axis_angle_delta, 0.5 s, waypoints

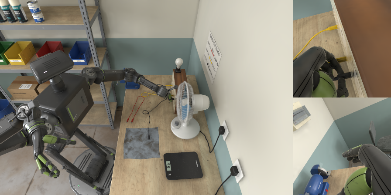R 340 -359 1375, 89 10 -45, 13 -99 5, 96, tips 15 -12 123, 21 106 124, 4 106 125, -13 107 122, -28 104 102. L 558 482 904, 43 9 -90, 39 -91 10, 0, tips 16 -36 106, 18 -57 108, 7 -45 63, -10 -43 56, -22 -42 51. Base. Camera 720 -561 1977, -24 66 -71, 95 32 -2

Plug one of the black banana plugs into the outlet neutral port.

right position: 0.5 0.1 -0.1; rotation: -0.28 0.96 -0.06 0.2; thumb: 0.0 0.0 0.0
left position: -0.4 0.1 -0.1; rotation: -0.45 -0.45 -0.77 0.7; gripper: 0.0; thumb: 0.6 -2.2 -1.5; index: 0.6 2.3 -1.8; middle: 0.0 0.0 0.0; ring: 0.0 0.0 0.0; little: 0.1 0.1 0.0
base: 0.0 0.0 -0.1
